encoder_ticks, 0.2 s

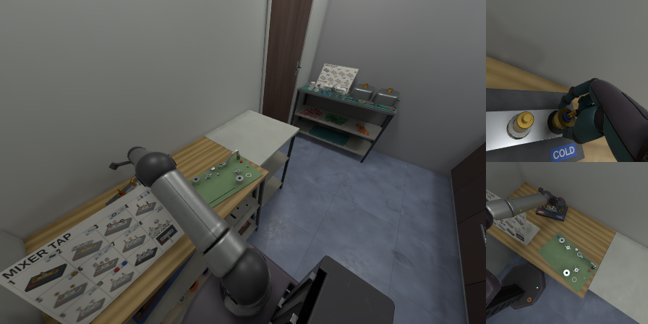R joints 1 65 -7 50 3 27 12, 816 -47 78, 4 7 -100, 97 -26 2, 11, tips 1 27 125, 27 63 125, 7 45 69, -10 42 61, -21 41 56. Torso joints 685. Base. Camera -4 89 756, 46 -56 -68, -77 -64 0
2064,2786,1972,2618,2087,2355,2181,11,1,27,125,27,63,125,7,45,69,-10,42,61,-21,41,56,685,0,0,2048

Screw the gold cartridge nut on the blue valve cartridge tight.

2063,2786,1971,2618,2087,2356,2182,0,15,38,122,19,55,121,7,45,69,-10,42,61,-21,41,56,685,0,0,2048
